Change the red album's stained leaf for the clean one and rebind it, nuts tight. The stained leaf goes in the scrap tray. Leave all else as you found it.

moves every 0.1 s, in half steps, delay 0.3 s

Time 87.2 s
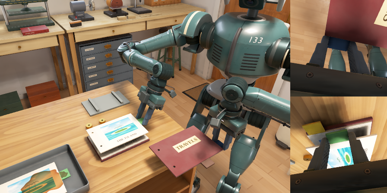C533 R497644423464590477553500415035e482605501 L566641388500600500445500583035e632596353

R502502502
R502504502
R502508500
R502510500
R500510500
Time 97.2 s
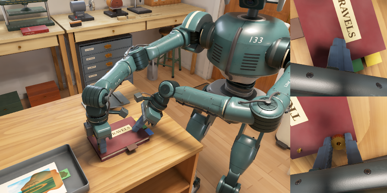C533 R464647389500600500527500404023e493595459 L492649414443582494490500600000e587599377

R498504500500616500500
R498504502500616500500
R498504502500616500500
R498504502500618500500
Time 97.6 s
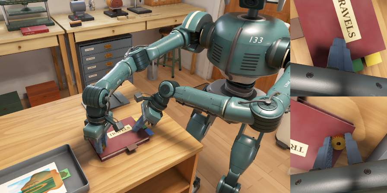C533 R464647389500600500445500416023e494595458 L492649414443582494490500600000e587599377

R498504502500608500500
R498504502500570500500
hold
hold
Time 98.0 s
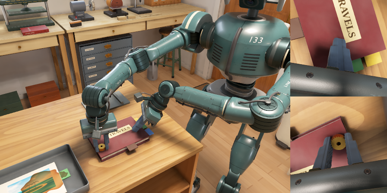C533 R464647389500600500401500484023e494596458 L492649414443582494490500600000e587599377

hold
R498504502502452500510
R498504502502402500500
R500502500500378500500
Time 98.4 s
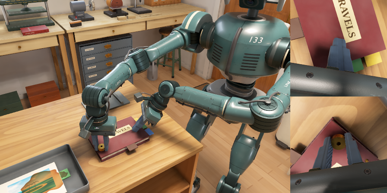C533 R464648389500600499400500505023e494597458 L492649414443582494490500600000e587599377

R500500500500378500500
R500500498500380500500
R500500498500378498500
R500500500500378498500
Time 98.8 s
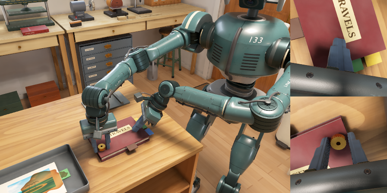C533 R464648390500600500418500442033e493596459 L492649414443582494490500600000e587599377

R498500500500378500500
R498500500500380500500
R500500500500380500500
R500500500500378500500
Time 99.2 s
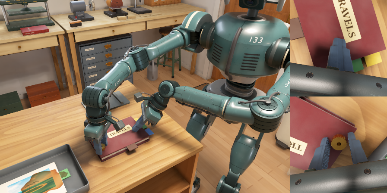C533 R464648389500600500493500400033e493594459 L492649414443582494490500600000e587599377

R500502500502378500500
R498500498502380498500
R500500498500378498500
R500500500500378498500
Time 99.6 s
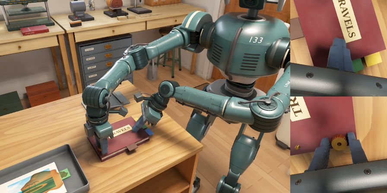C533 R464648390500600500573500431033e493593459 L492649414443582494490500600000e587599377

R498502502500380500500e498504500
R500502500500380500500
R500502500500380500500
R498500498500380500500
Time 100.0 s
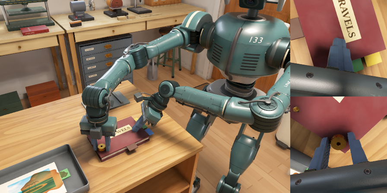C533 R464648390500600500599500513033e493592459 L492649414443582494490500600000e587599377

R498500500502378500500
R500500500502378498500
R502500498500378498500
R500500498500378500500
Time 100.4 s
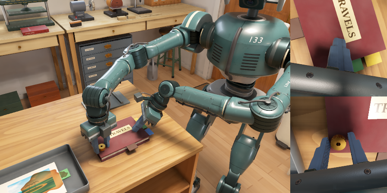C533 R464648390499600500554500584033e492592459 L492649414443582494490500600000e587599377

R498500500500380500500
R498500500502380498500
R500502500502396500480
R502502500500476500500
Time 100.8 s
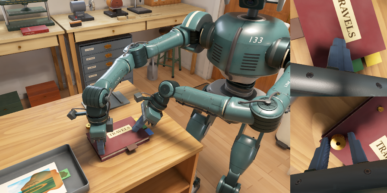C533 R464648389500600500458500591033e492591459 L492649414443582494490500600000e587599377

R500502500500564500500
R498500500500612500500
R498500500500622500500
R498500500500622500500
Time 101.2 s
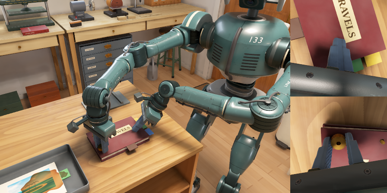C533 R464648389500600500433500574024e492591459 L492649414443582494490500600000e587599377

R498500500500622502500
R498500500500622502500
R498500502500620502500e500508502
R498500502500620502500
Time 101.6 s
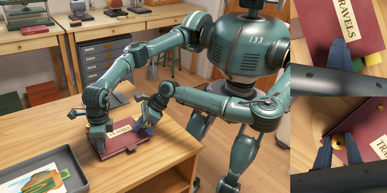C533 R464648389500600500514500599024e493591459 L492649414443582494490500600000e587599377

R498500502500622502500
R500500500500624502500
R500500500500620502500
R500500500498620502500
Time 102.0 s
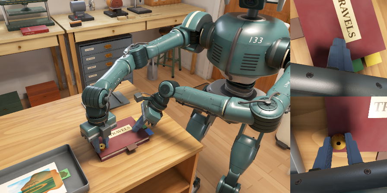C533 R464648389500600500585500552024e493592459 L492649414443582494490500600000e587599377

R500500500500620502500
R500500500500622502500
R500500500500622502500
R500500500500620502500
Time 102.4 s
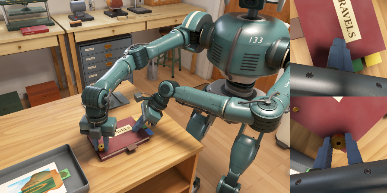C533 R464648389500600500594500467024e493593459 L492649414443582494490500600000e587599377

R500500500500620500500
R500500500500622500500
R500500500500622502500e504512499
R500500500500622502500
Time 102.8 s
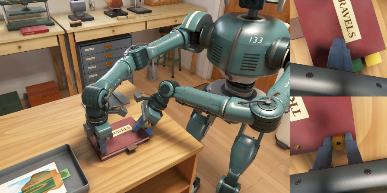C533 R464648389500600500535500406024e493594459 L492649414443582494490500600000e587599377

R502500500500622500500
R502500500500620500500
R500500498500620500500
R500500498500622500500
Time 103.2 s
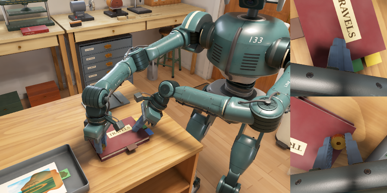C533 R464648390500600500449500414024e494596459 L492649414443582494490500600000e587599377

R500500498500612502500
R500500498500572502500
hold
hold
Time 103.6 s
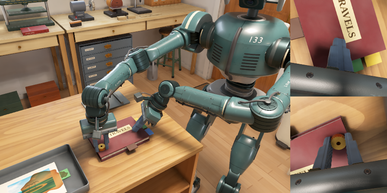C533 R464648390500600500401500484024e494597458 L492649414443582494490500600000e587599377

hold
R500500498498452500510
R500500498500402500500
R498502500500380500500
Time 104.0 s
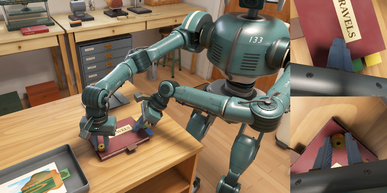C533 R464648390500600500400500505024e494597458 L492649414443582494490500600000e587599377

R500502500500378500500
R498502502500378500500
R500500500500380500500
R498500500500380500500
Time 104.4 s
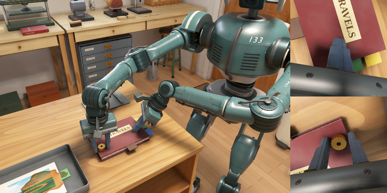C533 R464648389500600500419500442034e494596459 L492649414443582494490500600000e587599377

R498500500500380500500
R498500500502378500500
R500502500502378500500
R500502498500378498500
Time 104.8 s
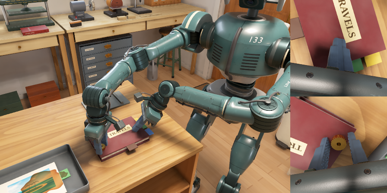C533 R464648389500600500493500400034e493594459 L492649414443582494490500600000e587599377

R498502500500380498500
R498500500500380500500
R500500500500378500500
R500500500500378500500
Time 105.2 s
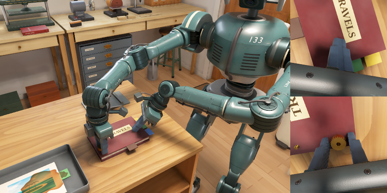C533 R464648389500600500573500431034e493593459 L492649414443582494490500600000e587599377

R500500500500378500500
R498502500502378500500
R500502498502380498500
R500502498502380498500
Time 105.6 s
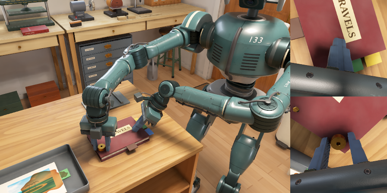C533 R464648390500600500599500512034e492592460 L492649414443582494490500600000e587599377

R500500500500378500500
R500500500500378500500
R498500500500380498500e500504500
R500500498502380498500
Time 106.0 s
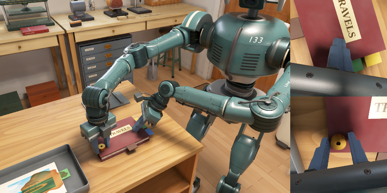C533 R464648389500600500553500585034e492591459 L492649414443582494490500600000e587599377

R500502500502380500500
R500500500500378500500
R498502500500394498479
R498502500500476500500
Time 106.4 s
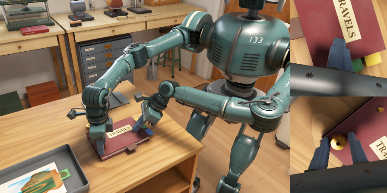C533 R464648389500600500469500595034e492591459 L492649414443582494490500600000e587599377

R500502500500566500500
R500500500500612500500
R500500500500620500500
R500500500500622500500
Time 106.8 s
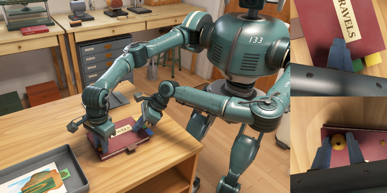C533 R464648389500600500441500581024e492591459 L492649414443582494490500600000e587599377

R500500500500622500500
R500500500500622500500
R500500500500622502500
R500500500500622502500
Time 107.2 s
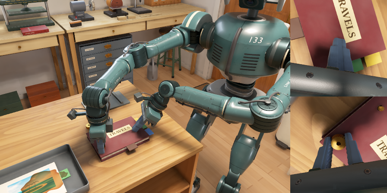C533 R464648389500600500514500599023e492592459 L492649414443582494490500600000e587599377

R500500500500620500500
R500500500500620500500
R500500500500622500500
R500500500500620502500
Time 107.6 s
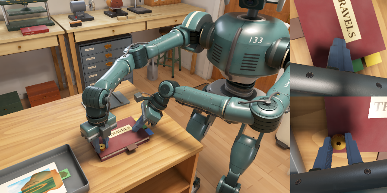C533 R464648389500600500591500542023e493592459 L492649414443582494490500600000e587599377

R500500500500622502500e502510502
R500500500500620502500
R500500500498622502500
R500500500498622502500
